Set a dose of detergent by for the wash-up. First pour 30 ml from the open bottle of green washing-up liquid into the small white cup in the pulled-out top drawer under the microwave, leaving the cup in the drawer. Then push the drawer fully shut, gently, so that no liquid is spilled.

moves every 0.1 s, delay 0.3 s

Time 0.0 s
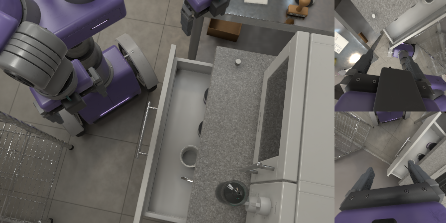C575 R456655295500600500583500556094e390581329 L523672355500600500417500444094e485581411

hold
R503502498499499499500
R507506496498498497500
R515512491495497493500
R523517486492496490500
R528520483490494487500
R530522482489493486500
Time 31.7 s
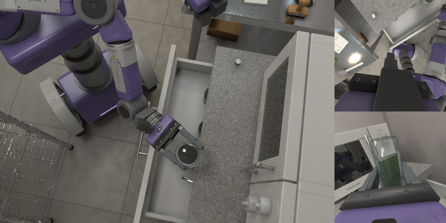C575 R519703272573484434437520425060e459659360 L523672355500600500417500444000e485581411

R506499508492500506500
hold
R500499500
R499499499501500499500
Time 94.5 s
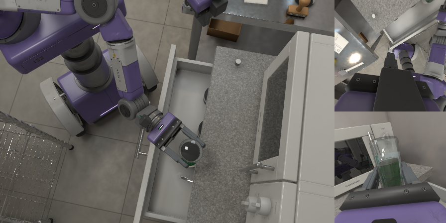C575 R520703273574484435436512424060e459660362 L523672355500600500417500444000e485581411

hold
R498496499501500500500
R495477495506500496500
R494464491510500492500
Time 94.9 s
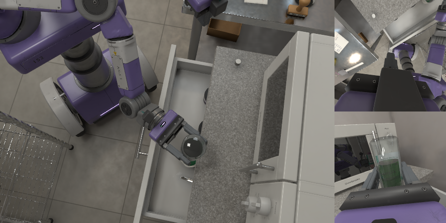C575 R521703275575483436436503423060e459661363 L523672355500600500417500444000e485581411

R499492498502500498500
R505527507492500506500
R505529508492501506500
R503510504
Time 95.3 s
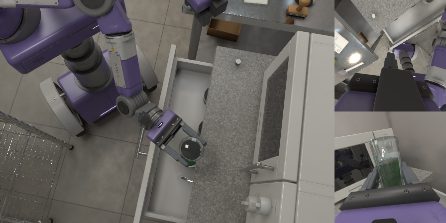C575 R520695273574484435436512424060e459653364 L523672355500600500417500444000e485581411

R500500501
R499500499501499499500
R496502494506499495500
R493503491509500493500
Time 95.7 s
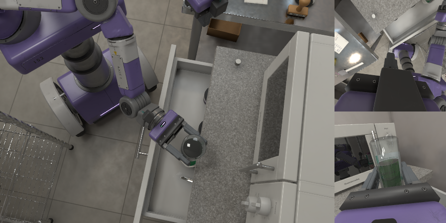C575 R521702275575483436435503424060e459661364 L523672355500600500417500444000e485581411

R498500498502501499500
R505496507492500506500
R506496508492500506500
R503498503497500502500
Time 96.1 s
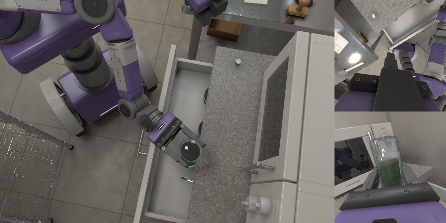C575 R520703273574484435436512424060e459660362 L523672355500600500417500444000e485581411

hold
hold
hold
hold
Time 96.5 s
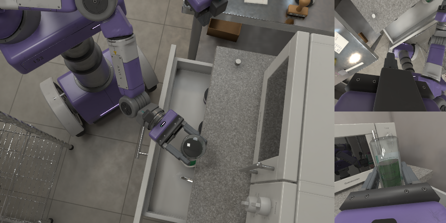C575 R521702275575483436435503424060e459661364 L523672355500600500417500444000e485581411

hold
hold
hold
hold
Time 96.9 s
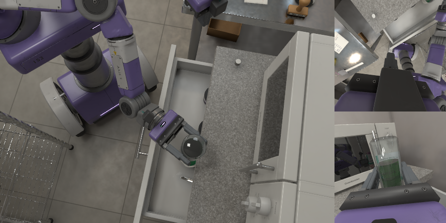C575 R521702275575483436436503424060e459661364 L523672355500600500417500444000e485581411

hold
hold
hold
hold
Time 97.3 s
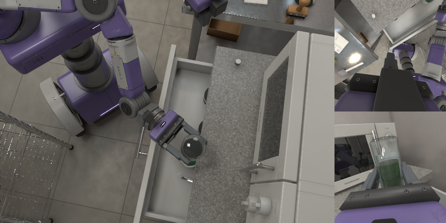C575 R521702275575483436436503424060e459661364 L523672355500600500417500444000e485581411

hold
hold
hold
hold
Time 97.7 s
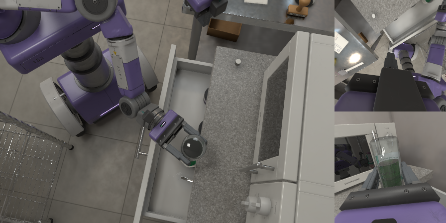C575 R521702275575483436436503424060e459661364 L523672355500600500417500444000e485581411

hold
R497500498502500498500
R495501495506500495500
R492503491510500492500
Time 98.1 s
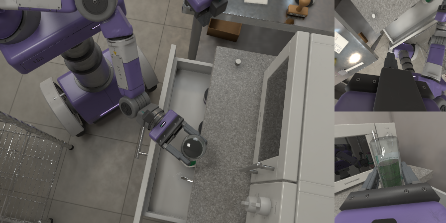C575 R521702275575483436436503424060e459661364 L523672355500600500417500444000e485581411

R490504488513500490500
R489503486514500489500
R489502486515500488500
R490502487515500488500
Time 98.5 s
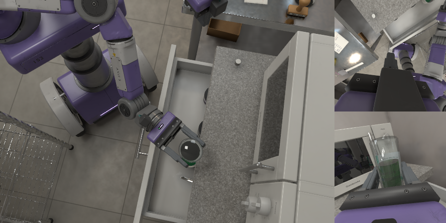C575 R518704272573484434437521425060e459659360 L523672355500600500417500444000e485581411

R491501488515500488500
R491500488515500488500
R491500488515500488500
R491501489515500488500
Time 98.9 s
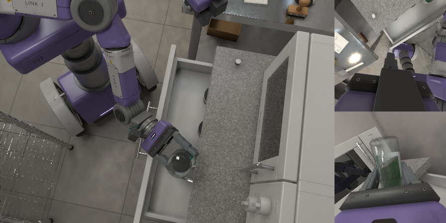C575 R514705266570486430443548433060e458656354 L523672355500600500417500444000e485581411

R491500490515500488500
R492500490515500489500
R493500491515500489500
R494500492515500488500
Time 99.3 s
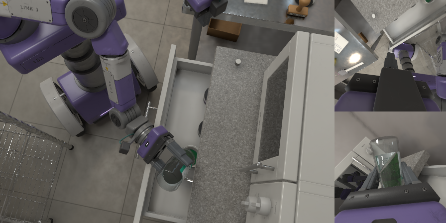C575 R510705262569489428453568445060e457651347 L523672355500600500417500444000e485581411

R494500492515500488500
R495500494515500488500
R496500495515500488500
R497500496515500488500
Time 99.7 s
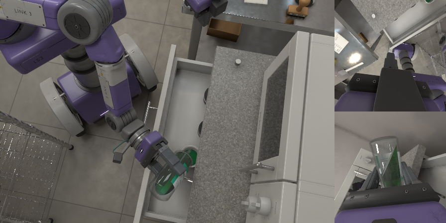C575 R507705257567495426468588465060e456646341 L523672355500600500417500444000e485581411

R497500496515500489500
R498501497515500489500
R498500498515500488500
R500500500515500488500
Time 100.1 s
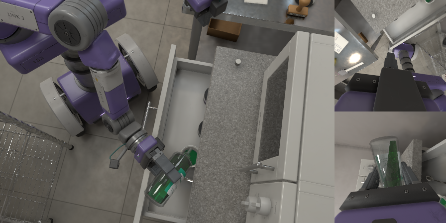C575 R505706256566500425485598487060e453641335 L523672355500600500417500444000e485581411

R500500501515500488500
R501500502515500488500
R502500502515499489500
R503500504515499489500
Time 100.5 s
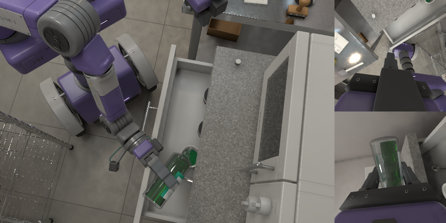C575 R505706255567504426501600507060e450637330 L523672355500600500417500444000e485581411

R503500504514500488500
R505499505514500488500
R507499503515499489500
R509498501516497490500
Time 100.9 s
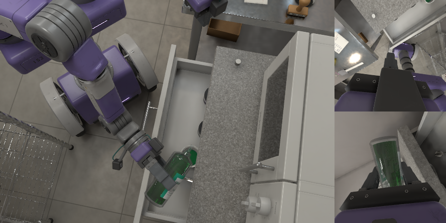C575 R506707256568509428518594529060e447633326 L523672355500600500417500444000e485581411

R509497499516496491500
R510495499516495491500
R511495498516495491500
R514496497516495491500
